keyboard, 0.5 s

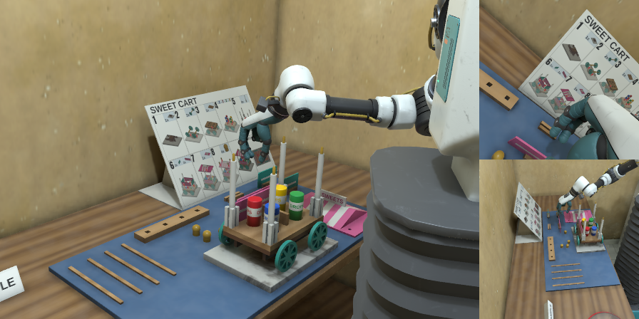R 55 433 1219, 3 100 4, -76 0 65, 24, tips 15 28 124, 24 66 125, 7 67 125, -10 41 66, -21 40 59. Base. Camera 617, 1 34 94, 100 -3 0

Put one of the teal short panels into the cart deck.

> d25 f28 w106 i3 l3
